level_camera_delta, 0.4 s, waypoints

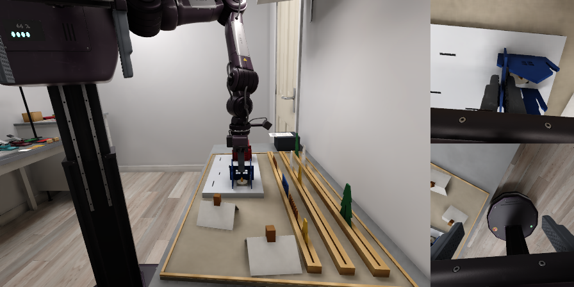R -166 -29 253, 0 100 0, -89 0 -45, 110. L 71 277 655, 0 100 0, -13 0 -99, 9. Base. Camera 349, -2 27 96, 100 7 0

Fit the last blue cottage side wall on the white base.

R500500500500500500500 L508441494500492500513 B500500500
